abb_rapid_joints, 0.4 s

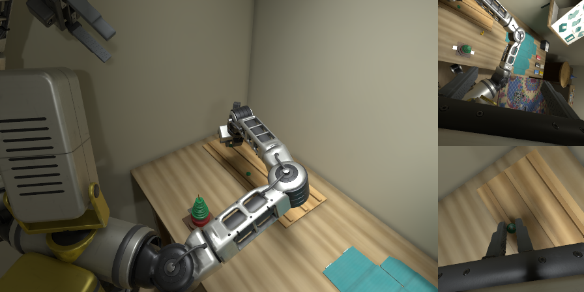R joints 113 42 -110 84 -77 60 9, 590 -191 104, 42 25 -87, 51 -86 0, 17. L joints 157 7 -77 39 -25 102 -134, 226 -44 581, 1 -71 -70, -54 -60 59, 110. Torso joints 230. Base. Camera -180 -378 754, 73 22 -64, 29 -96 0
T_ROB_R: MoveAbsJ [113.3,42.2,-109.7,84.2,-77.3,59.5,9.2], vmax, fine, tool0;
T_ROB_R: g_MoveTo 17.1;
T_ROB_L: MoveAbsJ [157.2,6.6,-76.8,39.1,-25.4,102.4,-134.1], vmax, fine, tool0;
T_ROB_L: g_MoveTo 110.0;
Set_torso [229.5];
Set_base [0.0,0.0,0.0];

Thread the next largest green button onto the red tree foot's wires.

T_ROB_R: MoveAbsJ [110.4,50.4,-100.0,88.4,-62.8,70.9,-30.4], vmax, fine, tool0;
T_ROB_R: g_MoveTo 11.2;
T_ROB_L: MoveAbsJ [157.3,6.6,-76.8,39.0,-25.4,102.4,-134.1], vmax, fine, tool0;
